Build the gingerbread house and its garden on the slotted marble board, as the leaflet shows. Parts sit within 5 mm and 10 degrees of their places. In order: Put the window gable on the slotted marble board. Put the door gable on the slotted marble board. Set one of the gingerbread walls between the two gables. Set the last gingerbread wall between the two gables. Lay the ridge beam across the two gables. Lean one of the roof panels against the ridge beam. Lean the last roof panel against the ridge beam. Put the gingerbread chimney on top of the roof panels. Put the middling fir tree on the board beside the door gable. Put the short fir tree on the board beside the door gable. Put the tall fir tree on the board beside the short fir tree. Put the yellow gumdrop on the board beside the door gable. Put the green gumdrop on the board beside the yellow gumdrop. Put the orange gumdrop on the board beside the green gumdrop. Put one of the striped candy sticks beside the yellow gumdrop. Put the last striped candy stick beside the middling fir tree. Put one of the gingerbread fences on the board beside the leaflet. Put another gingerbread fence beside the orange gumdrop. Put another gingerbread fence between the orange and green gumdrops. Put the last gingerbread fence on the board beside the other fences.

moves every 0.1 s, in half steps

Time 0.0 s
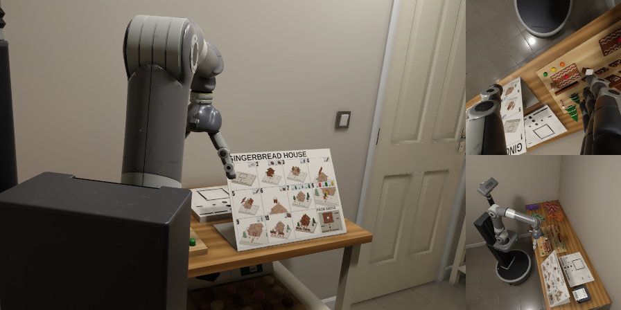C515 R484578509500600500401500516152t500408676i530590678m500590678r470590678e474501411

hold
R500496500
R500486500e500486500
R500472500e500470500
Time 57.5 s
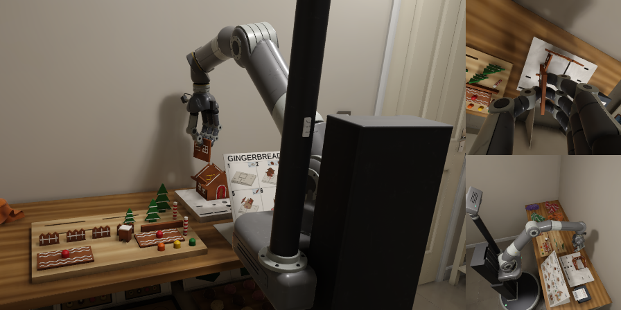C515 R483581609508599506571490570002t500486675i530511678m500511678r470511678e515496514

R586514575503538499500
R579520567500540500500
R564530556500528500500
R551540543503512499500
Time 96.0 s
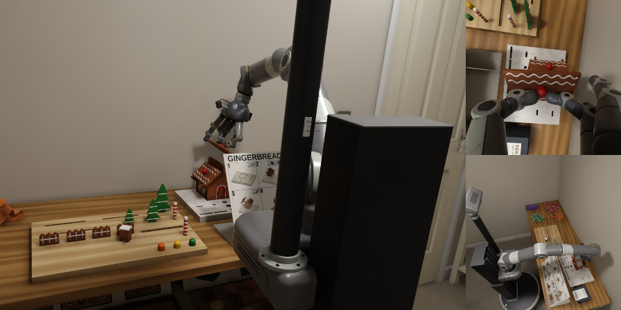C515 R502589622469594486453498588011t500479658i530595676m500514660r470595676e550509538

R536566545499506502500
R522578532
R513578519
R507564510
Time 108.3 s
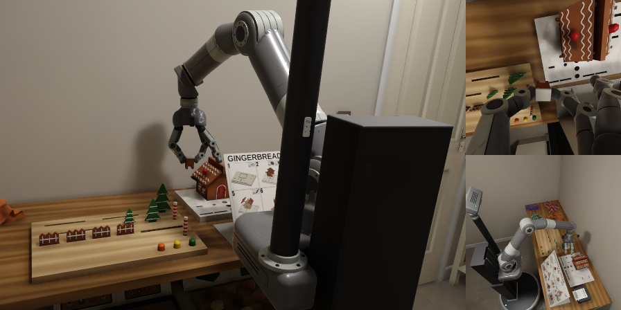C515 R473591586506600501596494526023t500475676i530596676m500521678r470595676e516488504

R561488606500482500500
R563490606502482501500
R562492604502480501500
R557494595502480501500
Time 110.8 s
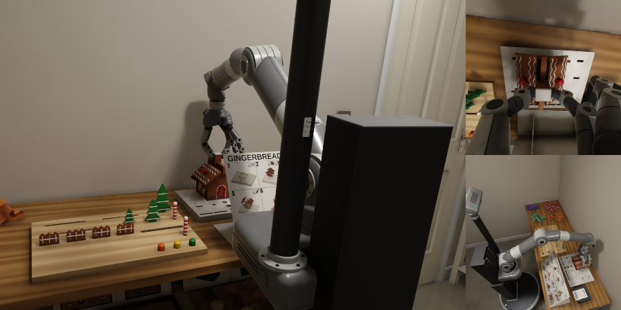C515 R494598622506600502588493547023t500475676i530596676m500521678r470595676e521508529

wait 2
Rt500504499m500493498
Rt500501500m500498500
Rt500499500m500501500
Rt500498500m500502500
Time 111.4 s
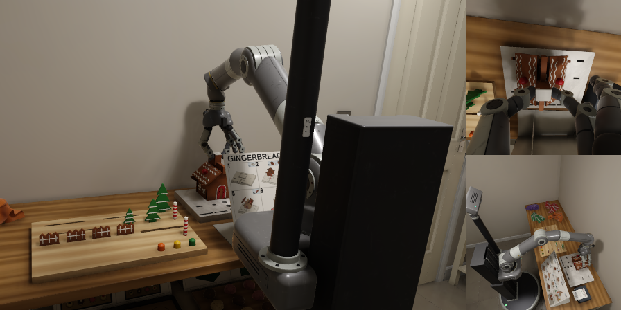C515 R494598622506600502588493547025t500474676i530596676m500522679r470595676e521508529

Rt500496500m500503500
Rt500495500i500502499m500505500r500502499
Rt500495500i500514492m500506500r500515492
Rt500497500i500517491r500517491
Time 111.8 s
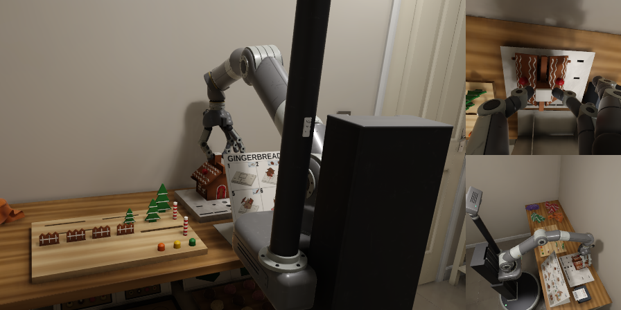C515 R494598622506600502588493547035t500469676i530599674m500527679r470599674e521508529

Ri500516490r500516490
Ri500514490r500515489
R500496500i500512491r500513490
R500478500i500509493
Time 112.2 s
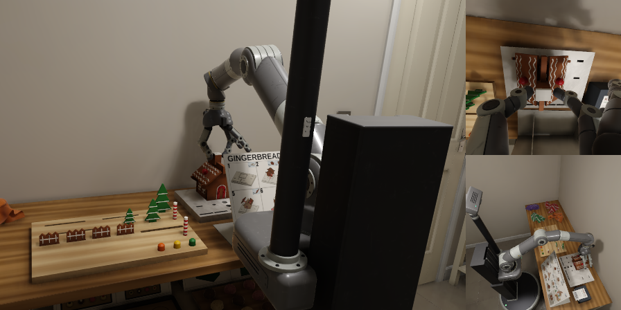C515 R494597622506600502588493547038t500468676i530622659m500530679r470622659e521508529

R501458498
R499452497
R496456494t500506500i500501499m500494500r500501499e507488494
R488470483498498499500t500511500e505484489
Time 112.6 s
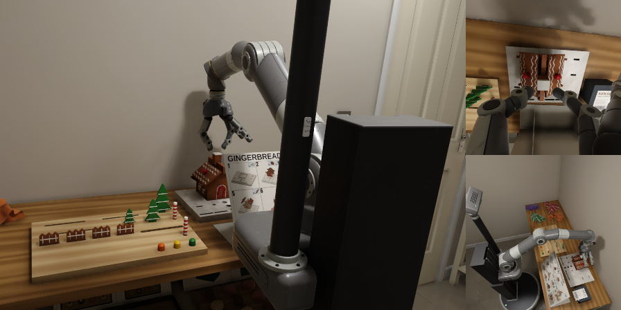C515 R493587621506600503588493547033t500471676i530624657m500527679r470624657e522505528

R480484471499492497500t500506500m500494500e494484484
R473498463494478493500t500506500m500494500e486492483
R467506456492462490500t500503499i500499501m500495498r500499501
R455518440489452486500t500506498i500494505m500491497r500494505
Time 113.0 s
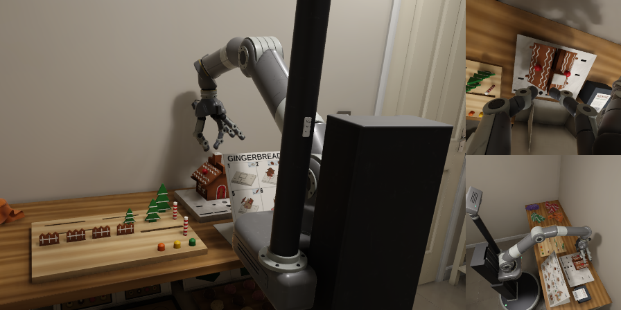C515 R487587612512599500576491565019t500478676i530624658m500520678r470624657e520503524

R443526423487448485500t500502499i500500501m500497499r500500501
R438528416489446486500t500503499i500497502m500495499r500497502
R438530414490446484500t500498501i500503497m500503501r500503497
R441530413491446482500t500501500i500501499m500498500r500501499
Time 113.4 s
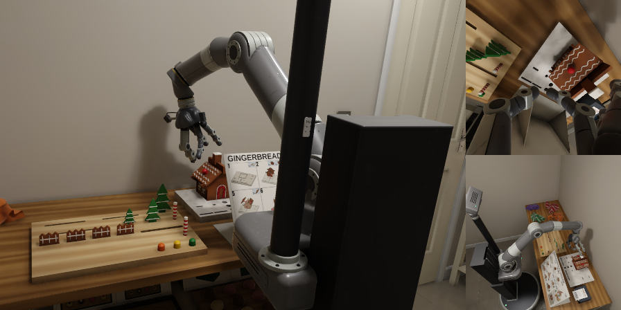C515 R474594593524597500541490591014t500480675i530622659m500517677r470622659e513500517

R437532411491448482500t500499501i500503497m500503501r500503497
R437530412495448482500m500502501
R439530412499446482500i500502499r500502499
R439530412502446481500r500501500
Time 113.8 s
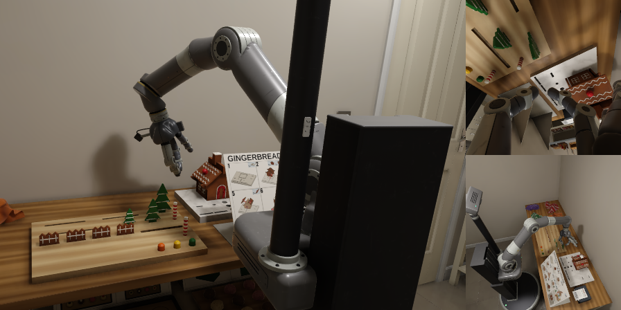C515 R460601574535593510499490599016t500479676i530626656m500518678r470626656e504499507

R441530413502448481500
R446530422502448481500r500499501
R454526432503448484500
R464524444501460487500
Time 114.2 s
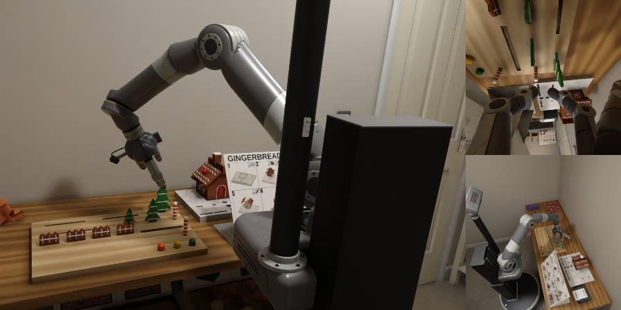C515 R449607558540588527460491591016t500479676i530625657m500519678r470625657e496498496

R474524457502474492500
R480528471500488496500
R487524481
R493514490
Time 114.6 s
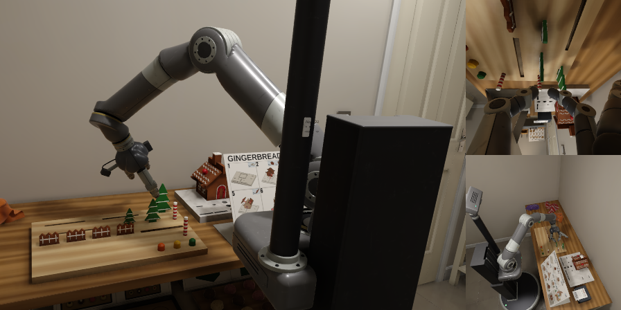C515 R445612552541586530452492587016t500479676i530625657m500519678r470625657e492500492

R499504497
hold
hold
R501514503
R501530503
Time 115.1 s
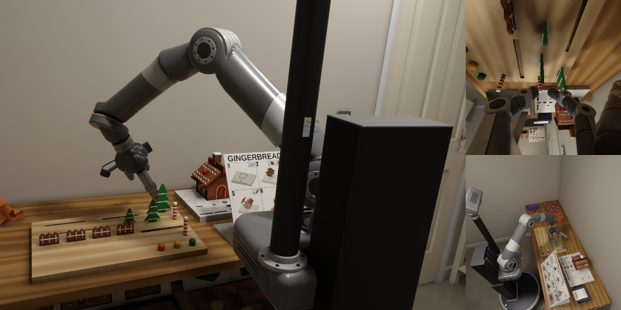C515 R445613552540586530452492587016t500479676i530625657m500519678r470625657e491501493

R499542502
R499544502
R500536500
R500522500
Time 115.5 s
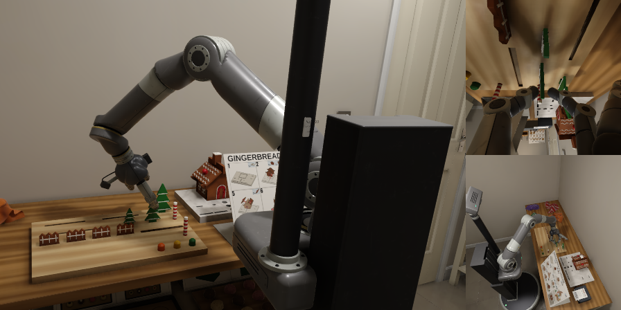C515 R445622553541586530452492588016t500479676i530625657m500519678r470625657e488506495

R501510498
hold
R500500500
Rt500504500m500496500
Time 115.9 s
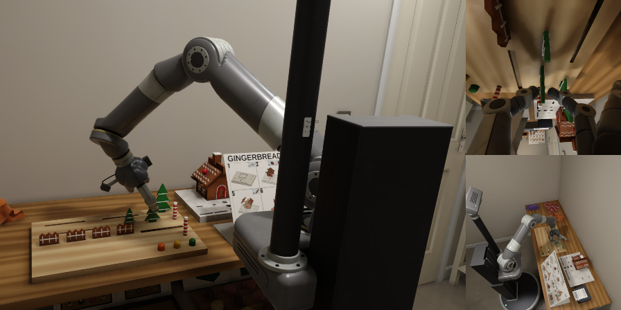C515 R445624553541586530452492587016t500479676i530625657m500518678r470625657e488506495

Rt500505500
Rt500505500m500495500
Rt500505500m500495500
Rt500505500m500495500
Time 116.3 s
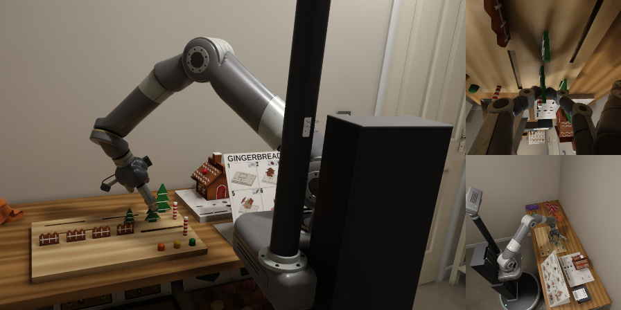C515 R445624553540586530452492587006t500484676i530625657m500513678r470625657e488506495

Rt500505500m500495500
Rt500502499m500497498
Rt500504498i500497503m500492496r500497503
Rt500506496i500492507m500488494r500492506
